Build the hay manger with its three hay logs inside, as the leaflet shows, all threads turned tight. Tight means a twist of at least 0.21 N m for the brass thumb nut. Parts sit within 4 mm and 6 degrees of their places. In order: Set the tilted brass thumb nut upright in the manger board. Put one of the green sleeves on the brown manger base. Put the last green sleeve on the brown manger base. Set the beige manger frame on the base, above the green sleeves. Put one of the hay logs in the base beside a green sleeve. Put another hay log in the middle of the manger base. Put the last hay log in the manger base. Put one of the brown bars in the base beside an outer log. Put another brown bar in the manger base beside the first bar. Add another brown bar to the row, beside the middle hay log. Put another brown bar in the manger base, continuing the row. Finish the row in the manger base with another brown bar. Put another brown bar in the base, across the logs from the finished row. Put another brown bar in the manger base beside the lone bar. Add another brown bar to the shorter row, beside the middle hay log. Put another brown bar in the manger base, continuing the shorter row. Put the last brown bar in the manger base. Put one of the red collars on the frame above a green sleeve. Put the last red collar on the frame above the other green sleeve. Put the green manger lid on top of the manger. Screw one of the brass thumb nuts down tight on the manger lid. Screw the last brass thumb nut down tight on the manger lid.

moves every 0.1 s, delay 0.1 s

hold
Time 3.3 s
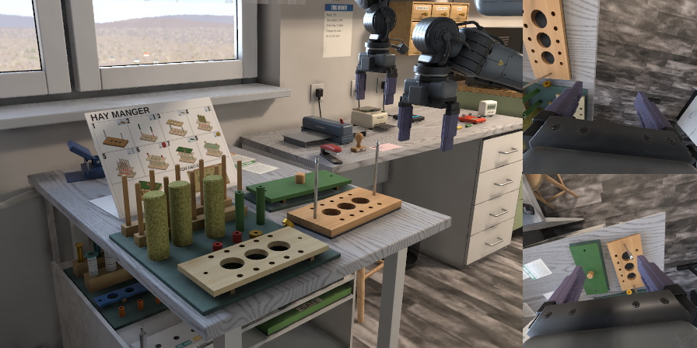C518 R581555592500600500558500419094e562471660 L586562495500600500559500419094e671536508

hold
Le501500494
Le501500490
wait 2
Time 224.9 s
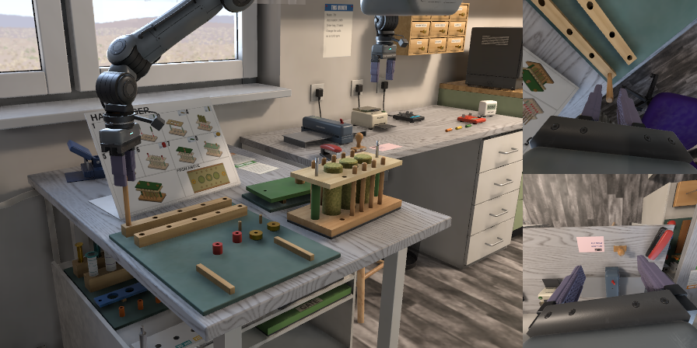C518 R616555716500600500429500429094e680471745 L422590518500600500477500403028e485480544

hold
hold
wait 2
L499490500
L499478500
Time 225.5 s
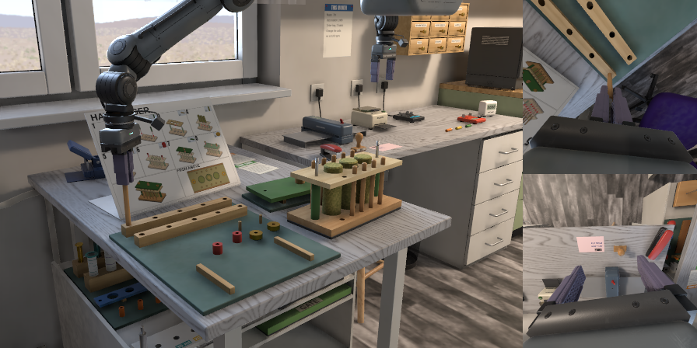C518 R616555716500600500429500429094e680471745 L422590518500600500477500403011e485480544

L501465500
L506458502
L515459506
L523465510500502499500
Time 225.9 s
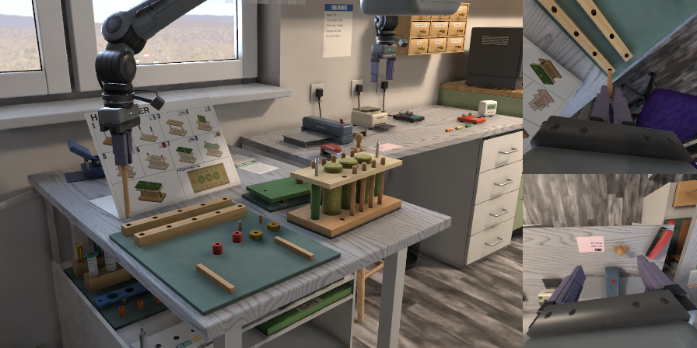C518 R616555716500600500429500429094e680471745 L422578518499600500477500403011e487468535

L530473512500507499500
L533479514501512499500
L537481516501513500500
L541480518500512500500e537491472
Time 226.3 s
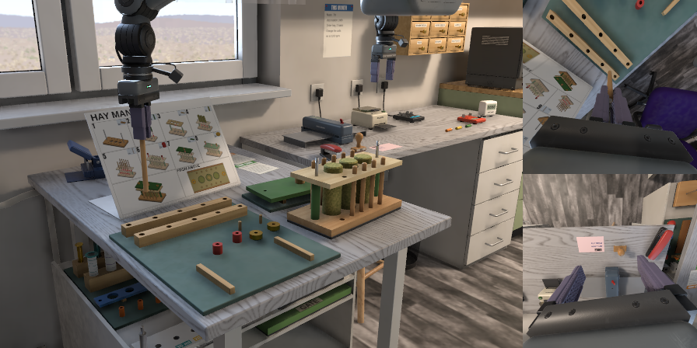C518 R616555716500600500429500429094e680471745 L435563523499600500467500405011e500458519

L543480519500511499500e536494476
L543481519501511499500
L543480518501511499500
L543480518500511499500e529484487
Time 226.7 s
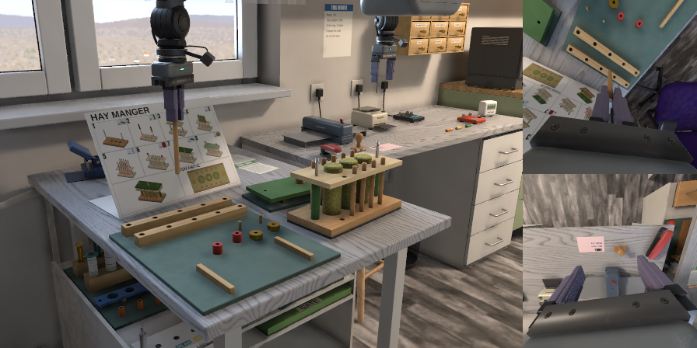C518 R616555716500600500429500429094e680471745 L453554530499600500451499413011e516454507

L542481518500510499500e527481490
L541481517500510499500e525477493
L536483515500509499500e523481494
L529487513501507499500e518487496
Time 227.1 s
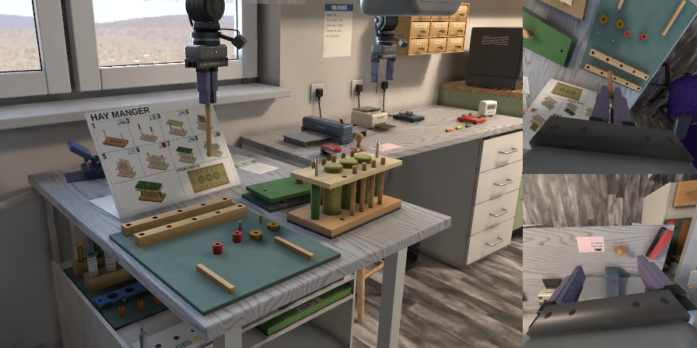C518 R616555716500600500429500429094e680471745 L472545538499600499438499422011e529446502

L520491510501505499500e513490497
L512494505500503500500e505491501
L506498502
hold
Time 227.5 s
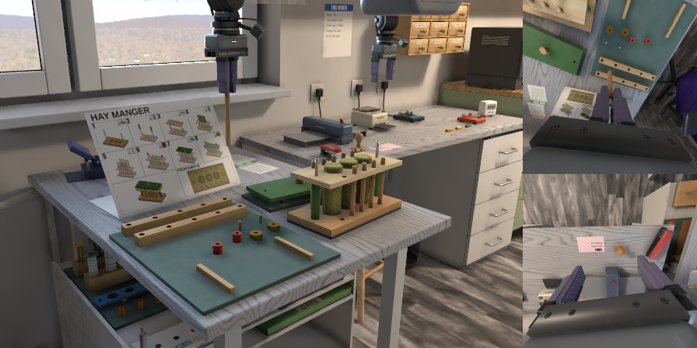C518 R616555716500600500429500429094e680471745 L481541542499600500432499427011e535441501

L500500500
hold
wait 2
B498498500
B491493500
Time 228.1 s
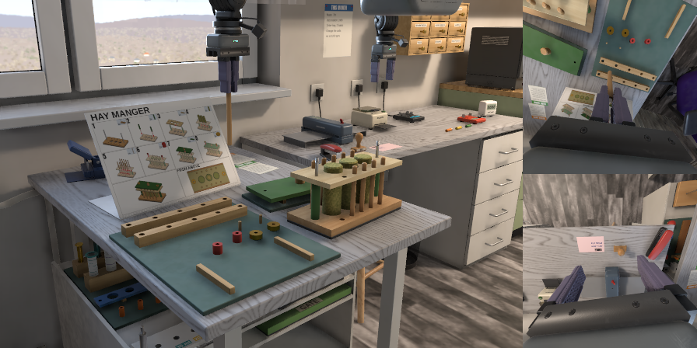C518 R616555716500600500429500429094e680471745 L482540542499600500432499427011e535441501

B481486500
B471479500
B463474501
B457469501
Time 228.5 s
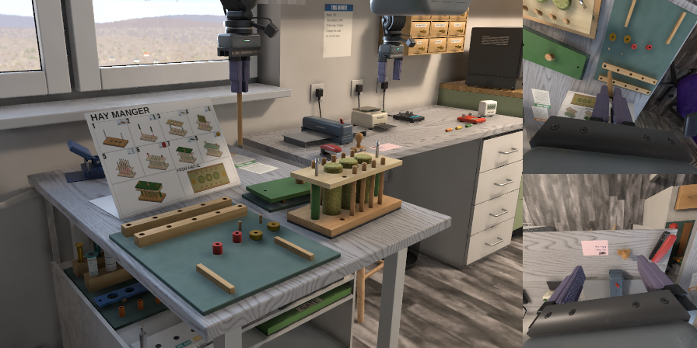C518 R625555715500600500429500429094e689471744 L490540540499600500432499427011e544441500

B452465500
B449463500
B448463501
B449464501
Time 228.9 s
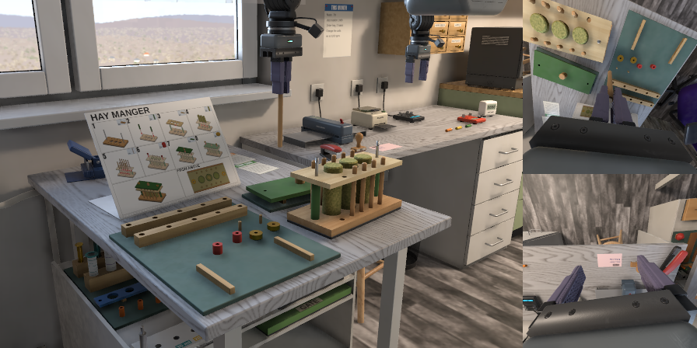C518 R650555711500600500430500429094e714471740 L516541536499600500432499427011e569441496

B453467500
B458470500
B464474500
B472480500
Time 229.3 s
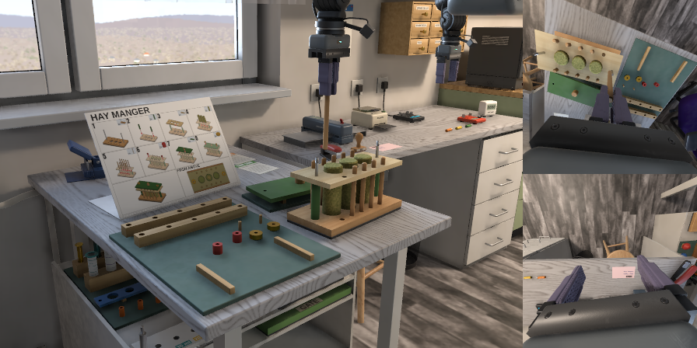C518 R676555706500600500430500429094e739471736 L542541532499600500432499427011e595441491

B481487500
B491494500
hold
hold
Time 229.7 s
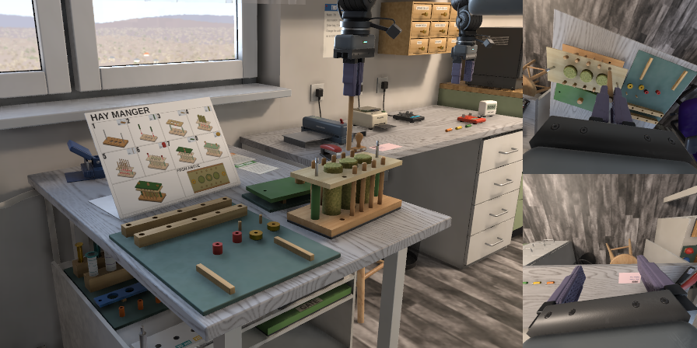C518 R687555704500600500430500429094e750471734 L553541530499600500432499427011e606441490

hold
hold
hold
hold
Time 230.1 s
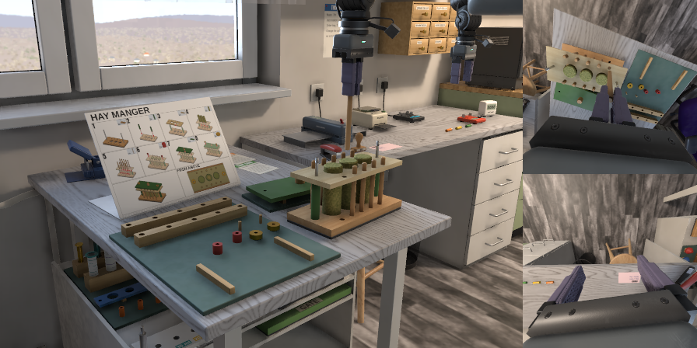C518 R686555705500600500430500429094e750471734 L552540530499600500432499427011e606441490

L499508500
L499517500
L498522501
L498522500
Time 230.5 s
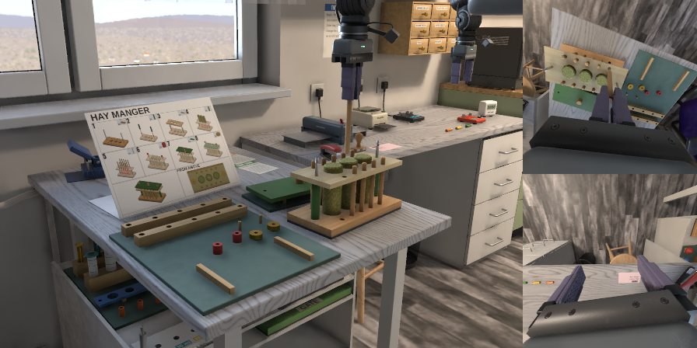C518 R686555705500600500430500429094e750471734 L552544530500600500432500427011e604442490

L499518500
L499512500
L499506501
L500502500
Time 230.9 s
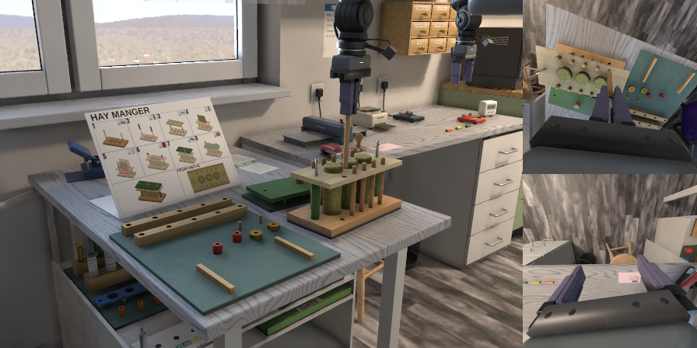C518 R686555705500600500430500429094e750471734 L552552530499600500432499427011e600444491

hold
hold
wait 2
L499499500
L498499500
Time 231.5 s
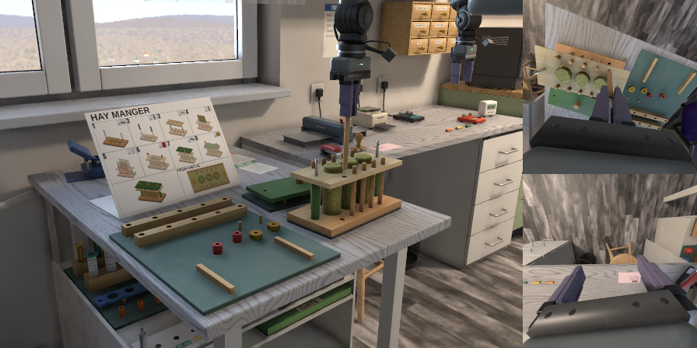C518 R686555705500600500430500429094e750471734 L552553530499600500432499427011e600444491

hold
hold
hold
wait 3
L501507501
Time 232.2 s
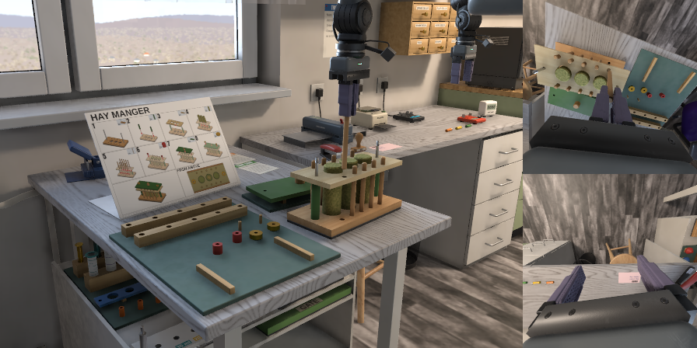C518 R686555705500600500430500429094e750471734 L551552530499600500432499427011e600444491

L502512501
L502512501501500500500
L501509500
L500507500e498504500
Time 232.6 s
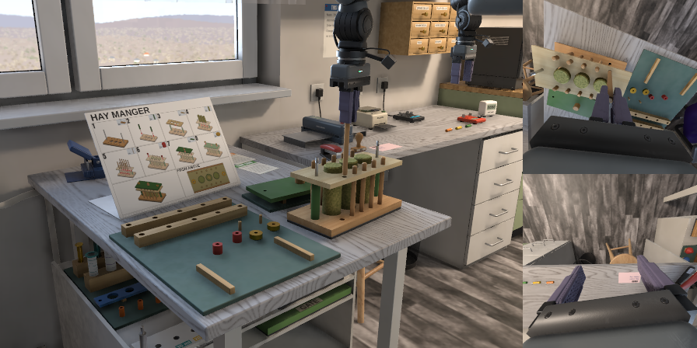C518 R686555705500600500430500429094e750471734 L552557530500600501432500427011e598444492

L500508500e498505500
L500512500e494505502
L500518499e491506503
L500527500e487508504
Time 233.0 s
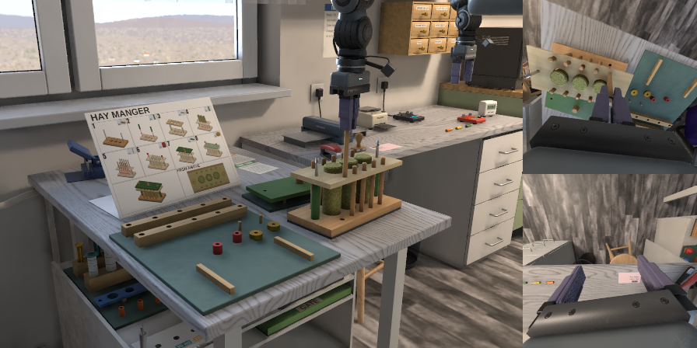C518 R686555705500600500430500429094e750471734 L552562530500600501432500427011e597446492

L500535500e481510507
L500537501e478511509
L500535500e480512509
L500528500
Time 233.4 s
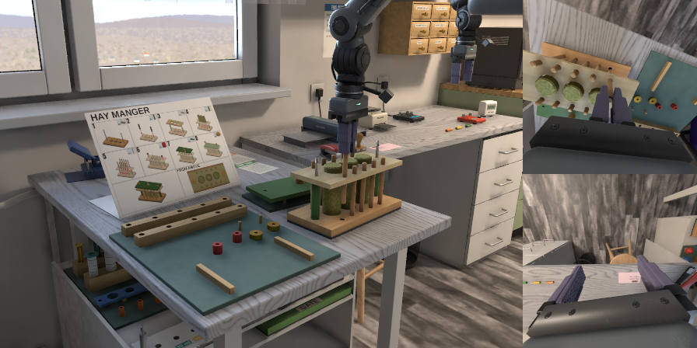C518 R686555705500600500430500429094e750471734 L552577531500600501432500427011e589451495

L500521499
L499514500
L500510500
L500510500
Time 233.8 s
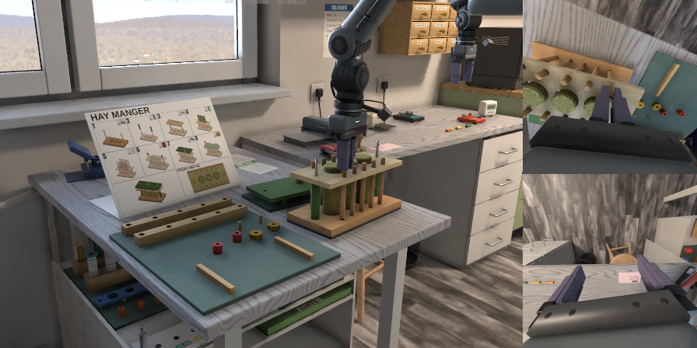C518 R686555705500600500430500429094e750471734 L551586530500600501432500427011e582454499

L500511500
L500510500
L500507500
L500503500
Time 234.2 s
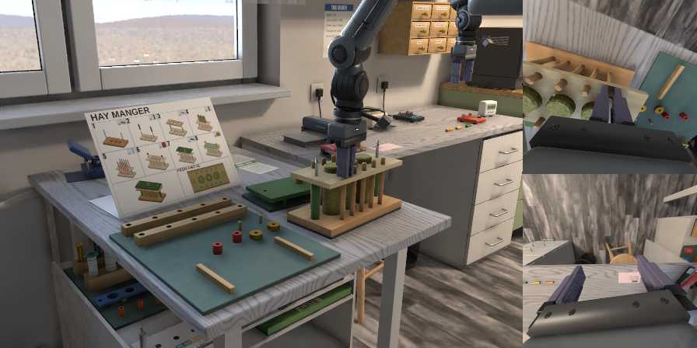C518 R686555705500600500430500429094e750471734 L552590530500600501432500427011e579456501

hold
hold
L500501500500500500510
hold
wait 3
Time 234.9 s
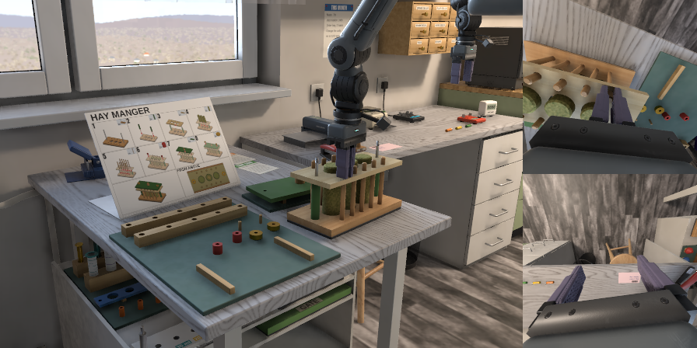C518 R686555705500600500430500429094e750471734 L551590530500600501432500427014e579456501

hold
hold
hold
hold
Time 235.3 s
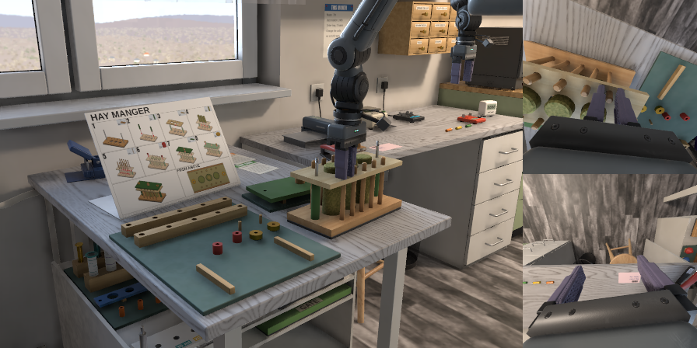C518 R686555705500600500430500429094e750471734 L551590530500600501432500427021e578456501

hold
L501490500
L500479500
L495473500500498500500
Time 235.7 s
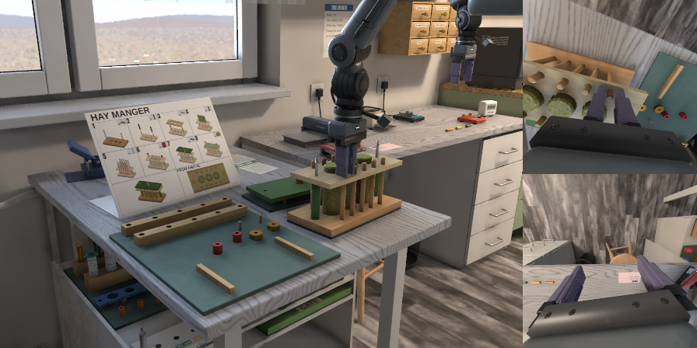C518 R686555705500600500430500429094e750471734 L552587531499600501432500427021e580456500

L490473502500495500521
L486477503499492500500e510499494
L483483504499489500500e503503498
L480490504500488500500
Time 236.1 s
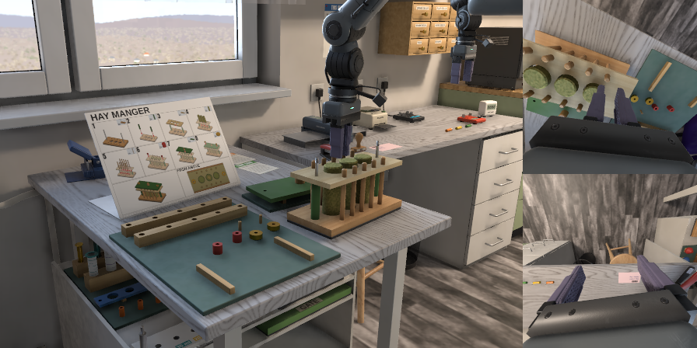C518 R686555705500600500430500429094e750471734 L547576531499600500439499421023e586453497

L478495504500489500500
L474498505500487500500
L471500505500484500500
L472500505500484500500
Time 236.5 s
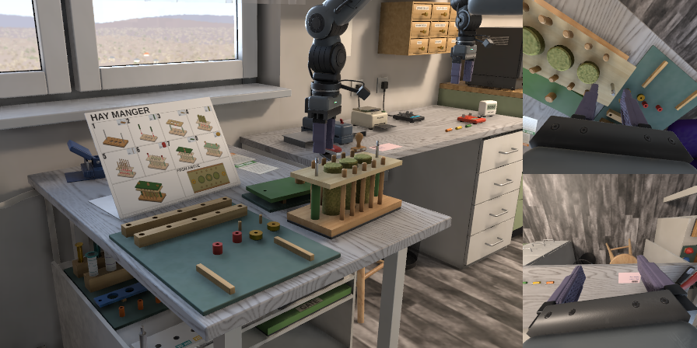C518 R686555705500600500430500429094e750471734 L536574533499600500456500410042e582455499

L476500505500487500500
L482500504500491500500
L487502502500493500500
L486510502500492500500
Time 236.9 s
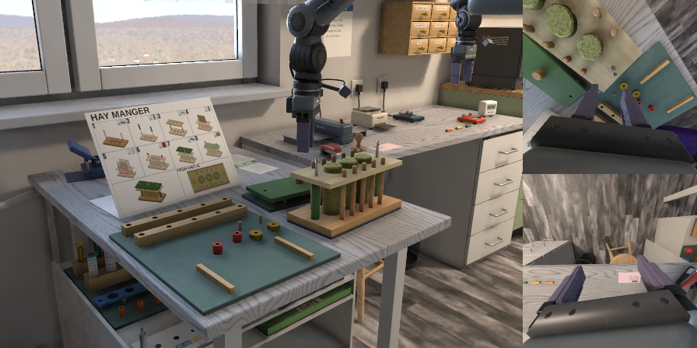C518 R686555705500600500430500429094e750471734 L527574535499600500471500404042e575457504

L483518502500490500500
L480522504500489500500
L480522504500489500500
L485516503500492501500
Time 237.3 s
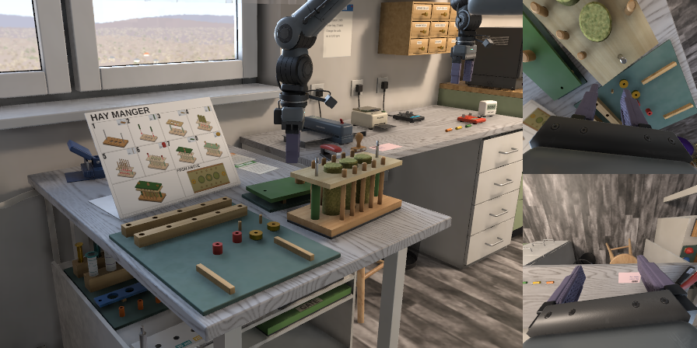C518 R686555705500600500430500429094e750471734 L519582537500600500488500401042e568461510

L491510501500495501500
L495505500
hold
L500500500500500500500
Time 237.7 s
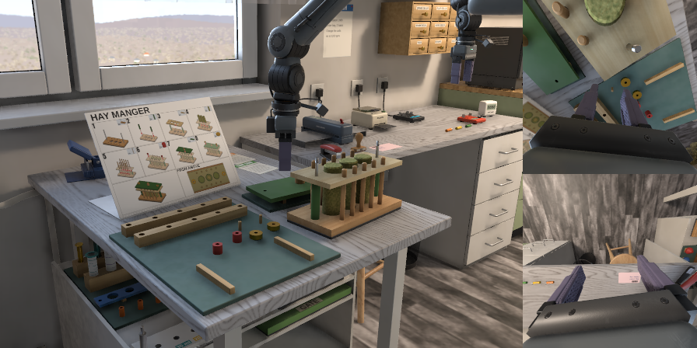C518 R686555705500600500430500429094e750471734 L515586537499600500494500400042e563463516

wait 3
B499503499
B494511495
B487521490
B481532485
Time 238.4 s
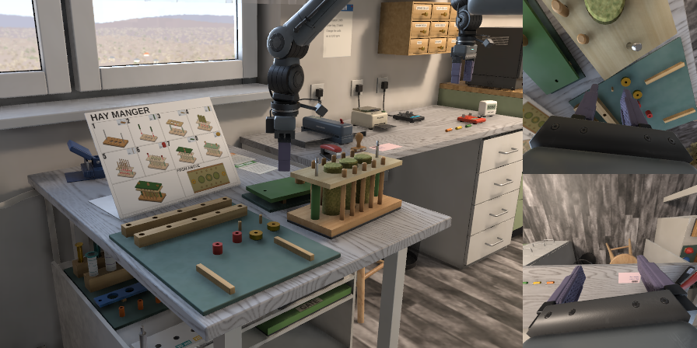C518 R686554703500600500429500429094e750471731 L515587537499600500494500400042e562463514

B476541482
B472547479
B470552476
B469554475
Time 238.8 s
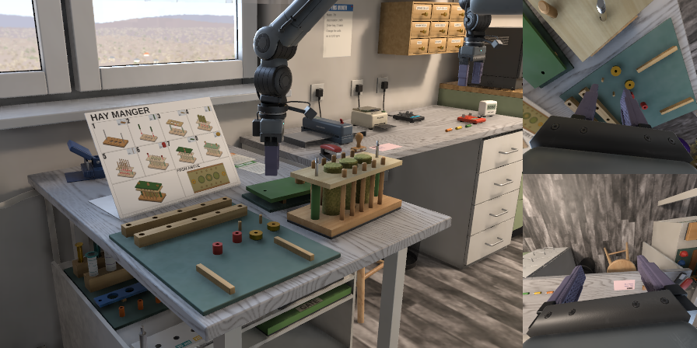C518 R686555683500600500426500433094e752471708 L506586526499600500489500401042e552463502

B469553476
B471549478
B475543480
B479535483
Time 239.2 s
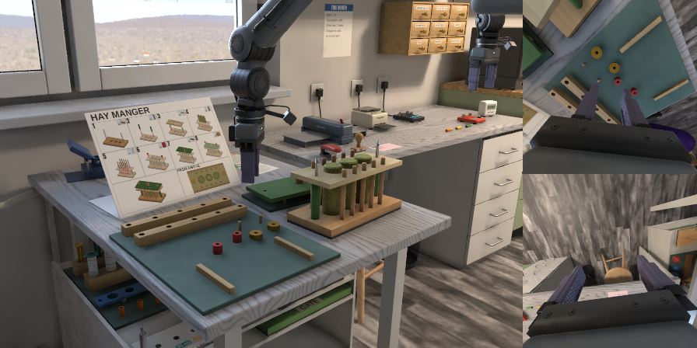C518 R685555656500600500421500439094e752471677 L493586513499600500481500402042e538463485

B484526488
B491515493
hold
hold
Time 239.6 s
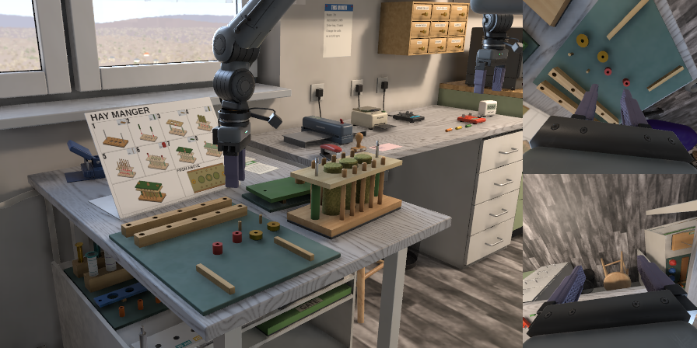C518 R683555641500600500418500442094e751471660 L486586506499600500477500403042e530463477

hold
hold
hold
hold
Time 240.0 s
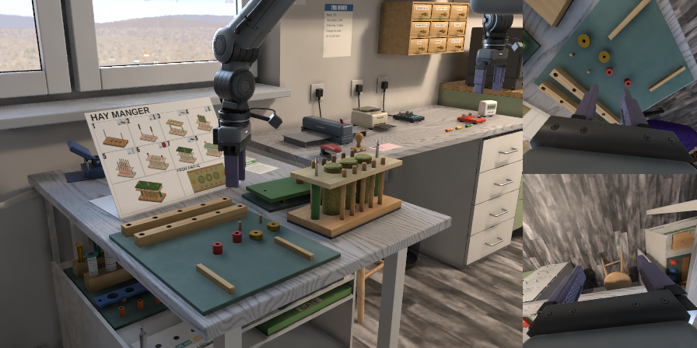C518 R683555642500600500418500442094e751471660 L486586507499600500477500403042e530463477

L500511500
L500524500
L501536501
L501542501
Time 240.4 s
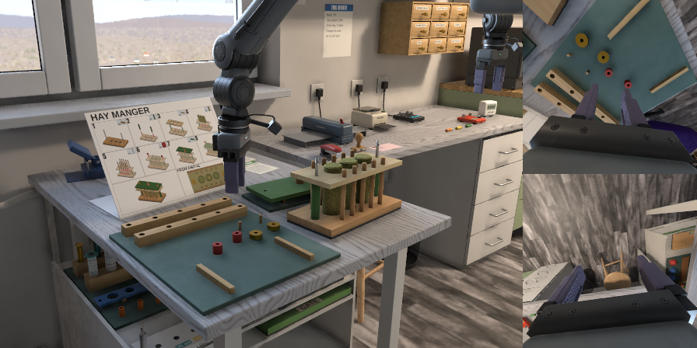C518 R683555642500600500418500442094e751471660 L486590507500600500477500403042e528465481

L500539501
L500531500
L500522500
L500515500
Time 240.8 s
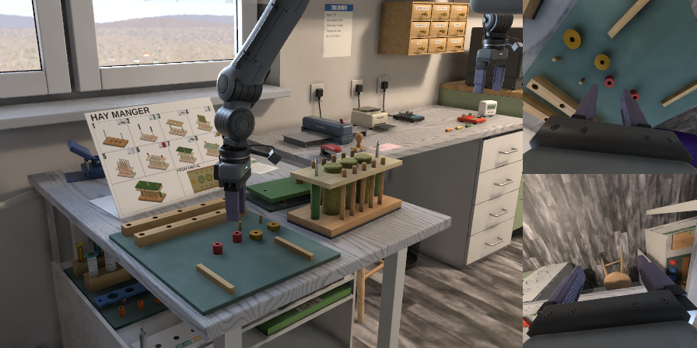C518 R683555642500600500418500442094e751471660 L486608507500600500477500403042e525475491

L500508500
L500502500
hold
hold
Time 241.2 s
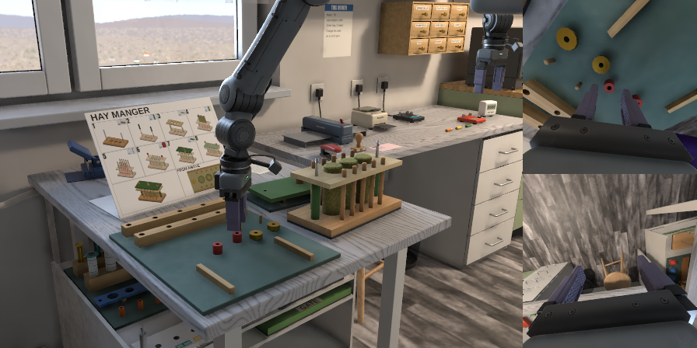C518 R683555642500600500418500442094e751471660 L486612508499600500477500403042e525478494

hold
L500507500
L500513501
L501517501
L500517500
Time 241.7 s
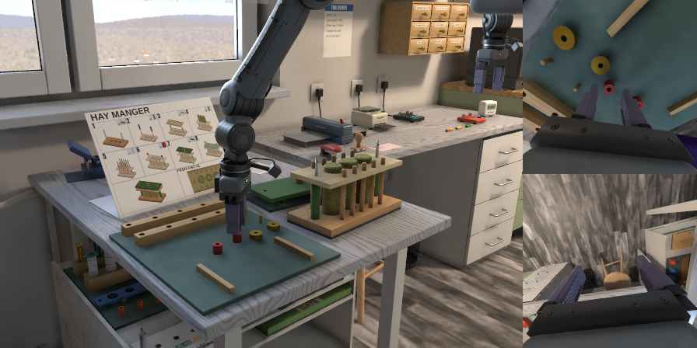C518 R683555642500600500418500442094e751471660 L486615508499600500477500403042e525481495

L500514500
L500509501
L500505500
hold
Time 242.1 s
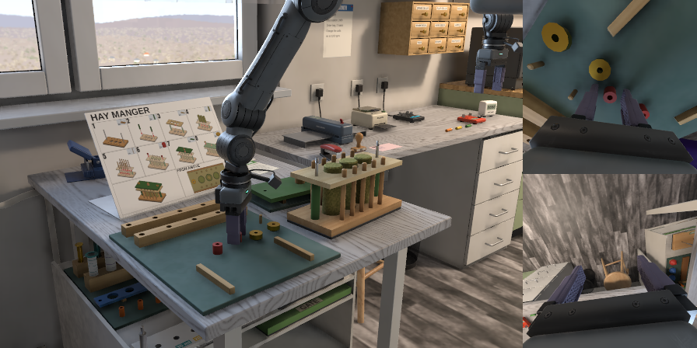C518 R683555642500600500418500442094e751471660 L487621508500600500477500403042e526486499

hold
L500499500500500500471
hold
hold
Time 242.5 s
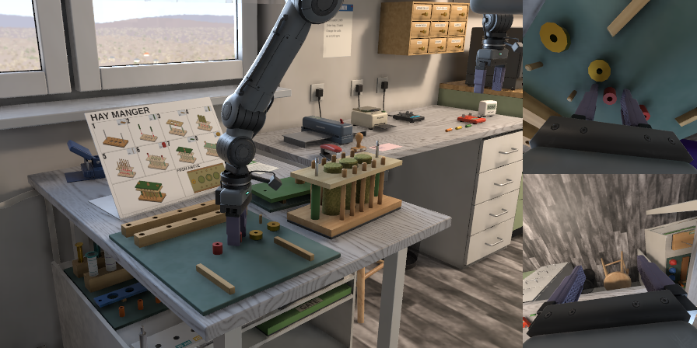C518 R683555642500600500418500442094e751471660 L487622508499600500477500403042e526487499

hold
hold
hold
hold
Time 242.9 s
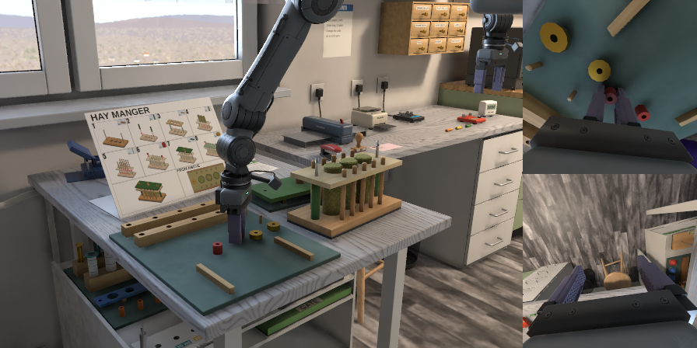C518 R683555642500600500418500442094e751471660 L487622508499600500477500403021e526487499

hold
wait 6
L500489500e497488496
L501477501e496476488
L504464503e497467478
